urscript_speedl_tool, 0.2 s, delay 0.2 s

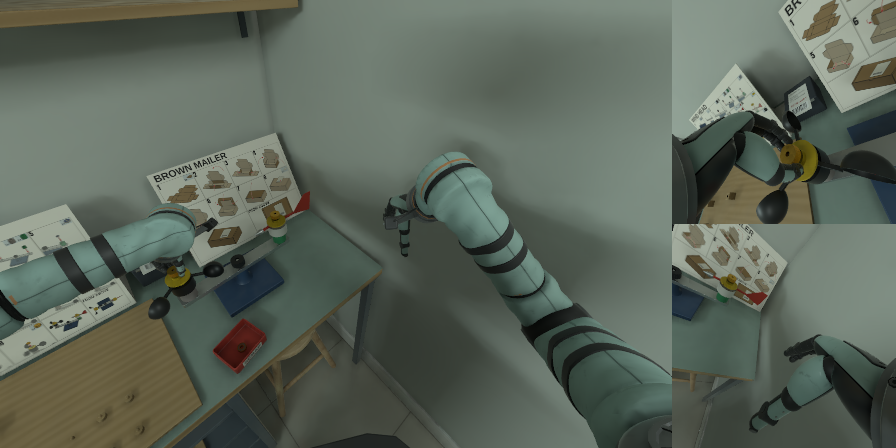R 124 383 384, 0 100 -1, -18 1 98, 81, tips 13 -10 103, 18 89 104, 3 90 105. L -363 500 378, 0 100 0, 92 0 -39, 27, tips 13 -20 104, 20 -59 105, 5 -59 105. Base. Camera 685, 1 68 73, 100 -1 0

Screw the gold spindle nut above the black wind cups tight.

speedl(in_tool([0.000, 0.000, 0.000, 0.00, 0.00, 0.00]), a=5) # right
rq_move(0) # right
set_thumb([0.000, 0.000, 0.000]) # right
set_index([0.000, 0.000, 0.000]) # right
set_middle([0.000, 0.000, 0.000]) # right
speedl(in_tool([0.001, -0.001, -0.002, 0.00, 0.00, 0.51]), a=5) # left
rq_move(186) # left
set_thumb([-0.004, 0.019, 0.000]) # left
set_index([0.000, 0.010, 0.000]) # left
set_middle([0.000, -0.007, 0.001]) # left
set_base([0.000, 0.000, 0.00])
